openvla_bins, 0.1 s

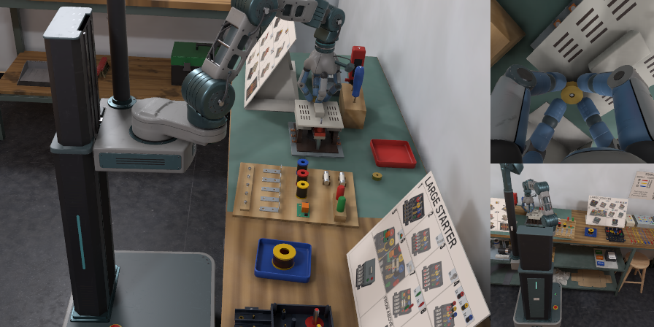R 228 -210 1948, -6 83 55, -100 -2 -8, 28, tips 0 -23 157, 22 0 156, 0 23 157, -24 0 156. Base. Camera 1017, 6 -83 -55

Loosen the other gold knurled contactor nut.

128 128 128 126 162 151 44 128 128 128 128 128 128 128 128 128 128 128 128 128 128 128
